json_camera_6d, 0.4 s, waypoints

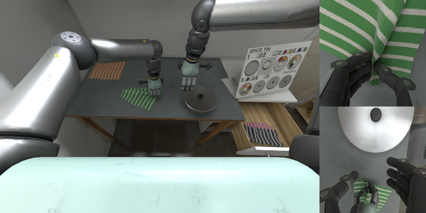R 140 -127 586, 0 52 86, 0 86 -52, 52, tips 0 -36 145, 23 34 147, 0 34 146, -23 34 147. L -31 -84 727, 0 56 83, -4 -83 56, 0, tips 0 10 145, 23 -9 147, 0 -8 145, -23 -9 147. Base. Head 0 58. Camera 1373, 0 -53 -85
{"right": {"position": [0.140, -0.127, 0.586], "rotation": [1.000, -0.003, -0.004, 0.000, 0.856, -0.517], "gripper": 0.052, "thumb": [0.000, -0.036, 0.145], "index": [0.023, 0.034, 0.147], "middle": [0.000, 0.034, 0.146], "ring": [-0.023, 0.034, 0.147]}, "left": {"position": [-0.031, -0.084, 0.727], "rotation": [-0.999, 0.030, -0.022, -0.037, -0.827, 0.562], "gripper": 0.000, "thumb": [0.000, 0.010, 0.145], "index": [0.023, -0.009, 0.147], "middle": [0.000, -0.008, 0.145], "ring": [-0.023, -0.009, 0.147]}, "base": [0.000, 0.000, 0.000], "head": [0.000, 1.012]}

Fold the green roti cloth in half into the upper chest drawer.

{"right": {"position": [0.140, -0.127, 0.586], "rotation": [1.000, -0.003, -0.004, 0.000, 0.856, -0.517], "gripper": 0.053, "thumb": [0.000, -0.036, 0.145], "index": [0.023, 0.035, 0.147], "middle": [0.000, 0.034, 0.147], "ring": [-0.023, 0.034, 0.147]}, "left": {"position": [-0.031, -0.084, 0.728], "rotation": [-0.999, 0.030, -0.022, -0.038, -0.826, 0.562], "gripper": 0.026, "thumb": [0.000, 0.024, 0.145], "index": [0.023, -0.020, 0.147], "middle": [0.000, -0.023, 0.147], "ring": [-0.023, -0.020, 0.147]}, "base": [0.000, 0.000, 0.000], "head": [0.002, 1.012]}
